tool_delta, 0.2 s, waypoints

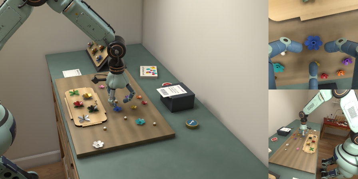R -63 702 1134, 0 100 1, 37 -1 93, 44, tips 0 -30 132, 26 15 133, -26 15 133. Base. Camera 761, 0 49 87, 100 -1 0

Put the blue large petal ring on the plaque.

R500501533500500500499t500500500i500500500m500500500 B499500500
